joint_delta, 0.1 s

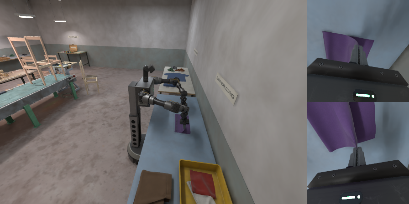R joints 89 22 -118 84 -58 -6 64, 589 -210 88, 14 -1 -99, 99 -3 14, 2. L joints 89 19 -118 82 -57 -5 62, 596 185 88, 15 0 -99, 99 -3 15, 2. Torso joints 817. Base. Camera 372 -1493 1180, -13 85 -50, 99 16 2

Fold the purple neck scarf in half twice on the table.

R475488494455529485472499 L475487493451529488471499 B500500500
